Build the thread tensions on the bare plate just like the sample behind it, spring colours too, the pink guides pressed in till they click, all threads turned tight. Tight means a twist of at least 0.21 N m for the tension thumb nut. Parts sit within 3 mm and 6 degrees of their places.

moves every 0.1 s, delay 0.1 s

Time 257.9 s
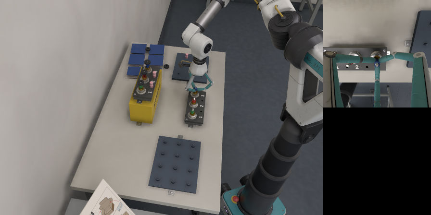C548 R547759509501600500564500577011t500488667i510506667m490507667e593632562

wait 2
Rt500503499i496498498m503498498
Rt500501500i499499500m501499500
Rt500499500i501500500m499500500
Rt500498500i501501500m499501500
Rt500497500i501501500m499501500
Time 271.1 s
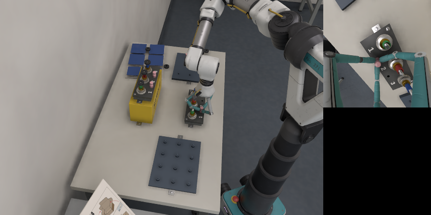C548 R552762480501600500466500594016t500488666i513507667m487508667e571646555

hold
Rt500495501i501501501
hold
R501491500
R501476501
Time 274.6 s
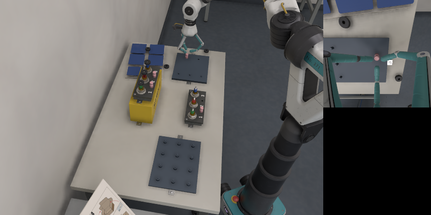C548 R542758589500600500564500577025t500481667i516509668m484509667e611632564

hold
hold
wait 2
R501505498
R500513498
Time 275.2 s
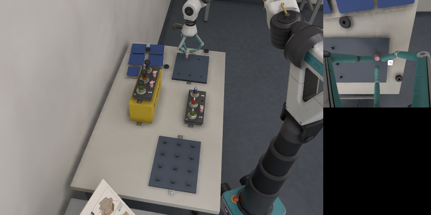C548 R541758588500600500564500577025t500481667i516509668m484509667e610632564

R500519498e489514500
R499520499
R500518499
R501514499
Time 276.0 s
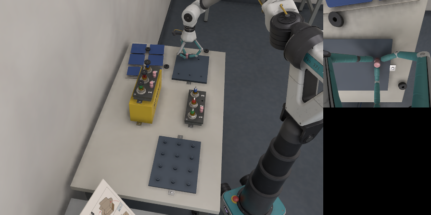C548 R541767589500600500564500577025t500481667i516509668m484509667e606636564

hold
Rt500505501i495497500m504498501
hold
Rt500505500i495497500m504498500
Rt500506500i495497500m505497500
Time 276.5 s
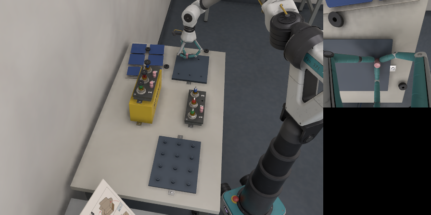C548 R541767589500600500564500577015t500486668i511506668m488507668e606636564

Ri495497500m505497500
Rt500501499i499500499m501500499
Rt500502497i496498497m504498497
Rt500504497i494497496m506497496
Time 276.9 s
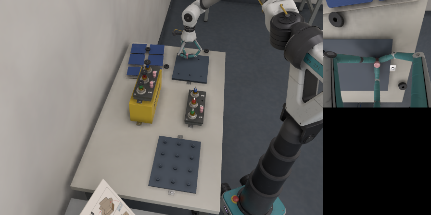C548 R541767589500600500564500577011t500489667i510506668m489507668e606636564

R501495498m505497497
R501488498
R501479495500499500500
R502470490500497500500
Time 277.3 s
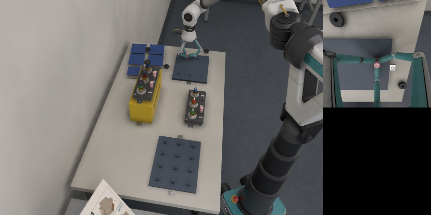C548 R541764588500600500564500577010t500490667i509505667m489506667e608635564

R504468477500493500500
R507473460500488500500e519486499
R509479445500483500500e516487499
R510484435500479500500e513490499
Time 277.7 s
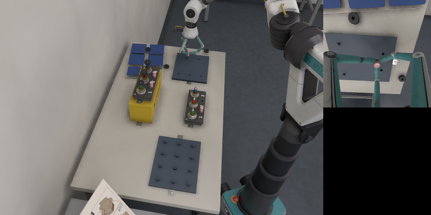C548 R543757579500600500555500583010t500490667i509505667m489506667e614629563

R511487431500477500500
R511489429500477499500
R511490429499477499500
R511490428499477499500e497495499
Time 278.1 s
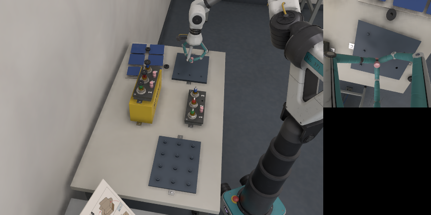C548 R546753554500600501530499596010t500490667i509505667m489506667e617625563

R511490429499477500500e495498499
R512490429500477500500e493501500
R512490429500477500500e489501501
R511491428499477500500e483505501
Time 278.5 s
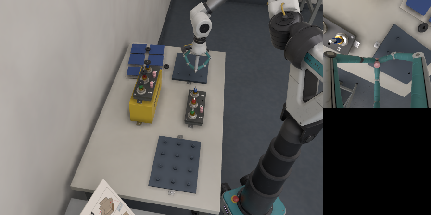C548 R549750535499600501508499600010t500490667i509505667m489506667e616624562

R512492428499476499500e477507501
R511492428499476499500e472512501
R512498431500477499500t500502499i495498497m506498497
R510510435500479500500
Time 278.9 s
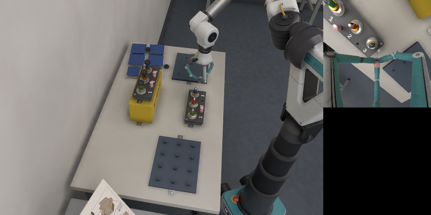C548 R553748512500600500482500598010t500490667i509505667m489506667e607627563

R509522447500483500500
R506531462499488500500
R504529478
R503520489
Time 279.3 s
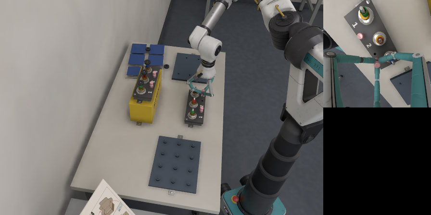C548 R555756499500600500467500594010t500490667i509505667m489506667e592634562

R503509495500499500500
hold
R501499499
hold
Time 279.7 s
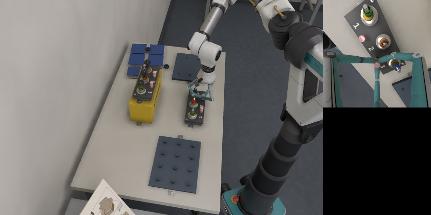C548 R555759498500600500466500594010t500490667i509505667m489506667e590635561

hold
R500501499
R499504499
R500506498
R500506499
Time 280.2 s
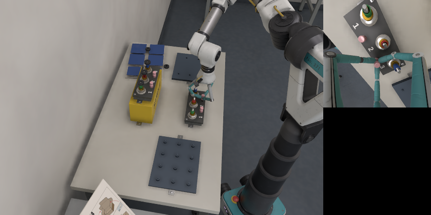C548 R554760498500600500466500594010t500490667i509505667m489506667e589635561

R501505499t500501500
R501504499
hold
hold
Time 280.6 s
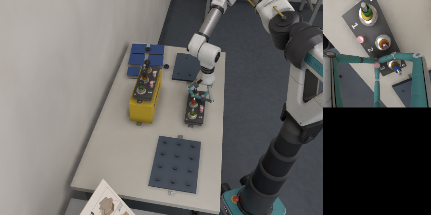C548 R555761497500600500466500594010t500490666i509505666m489507667e588636561

hold
R501498499
R501493499
R501492499
hold
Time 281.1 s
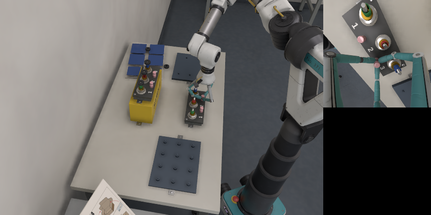C548 R554760498500600500466500594010t500490667i509505667m489507667e589635561

hold
hold
hold
hold
hold
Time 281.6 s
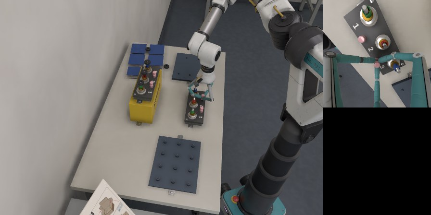C548 R554759498500600500466500594010t500490667i509505667m489506667e589635561

hold
R501499500
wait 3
Rt500501500i494499497m506497496
hold
R501500499
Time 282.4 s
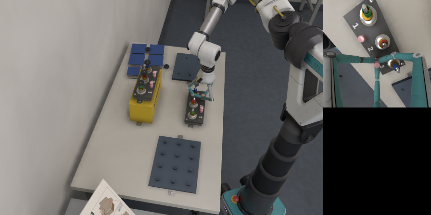C548 R554759498500600500466500594010t500490667i509505667m489506667e590635561

R501502499
R502505499
R502507499
R502507499
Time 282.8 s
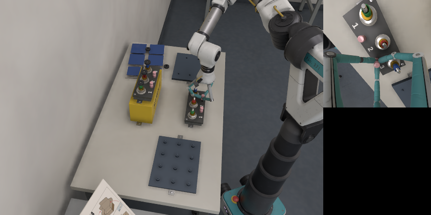C548 R555761498500600500466500594010t500490667i509505667m489506667e589635561

hold
hold
R501500499
hold
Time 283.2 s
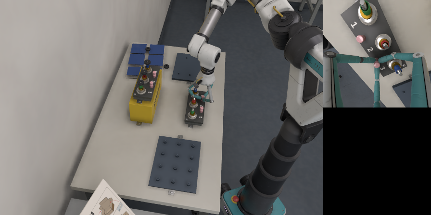C548 R555762498500600500466500594010t500489667i509505667m489506667e588636561

hold
Rt500505497i490497494m511495493
Rt500511494i484493490m517492489
R501500499t500513492i481491487m520490486
R501502499
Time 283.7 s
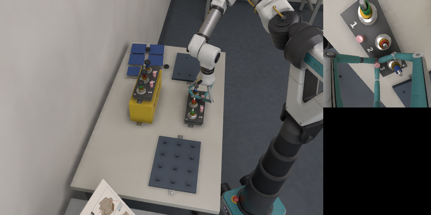C548 R555762498500600500466500594010t500491666i509506667m489507667e588636561

R501504499
R501505499
R501506499m520490487
R501508499
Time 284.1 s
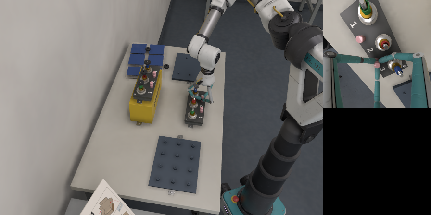C548 R555763498500600500466500594010t500491666i509506666m489507666e587636561

hold
R501506500
R501503500t500513492i482489490m518488490
R501500500
R501497500
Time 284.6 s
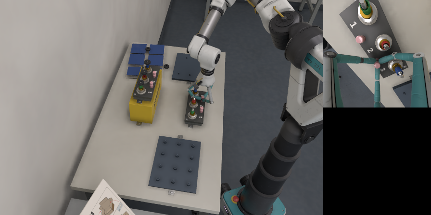C548 R555763498500600500466500594010t500491665i509506666m489507666e587636561

R501496500
hold
R502496499
hold
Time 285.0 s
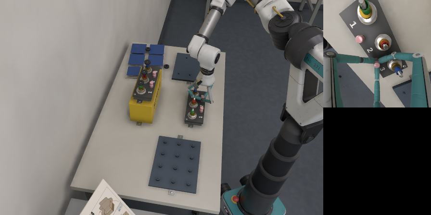C548 R555763498500600500466500594009t500490666i509505667m489506667e587636561

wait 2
Rt500508495i490495494m510495494
Rt500500499i499500500m501500500
Rt500499500i501500500m499500500
Rt500498500i502501500m498501500
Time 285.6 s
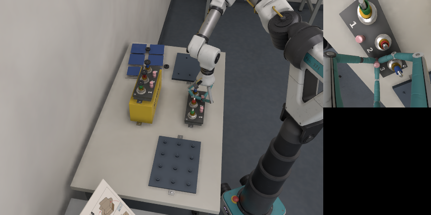C548 R555762498500600500466500594011t500489667i510505667m489506667e587636561

Rt500498500
R501498499t500498500i502502500m497502500
Rt500491500i507504500m493504500
Rt500488500i509505500m492505500
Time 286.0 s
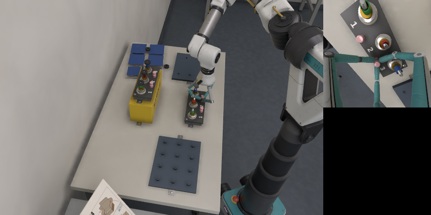C548 R555762498500600500466500594020t500484667i513508667m485509667e588636561

Rt500492500m495503500
hold
Ri501501500
hold
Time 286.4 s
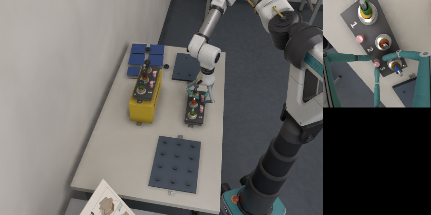C548 R555762498500600500466500594035t500476667i520512667m480512667e588636561

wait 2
Re496494498
Re494491498
Re492490497
Re491490496
hold
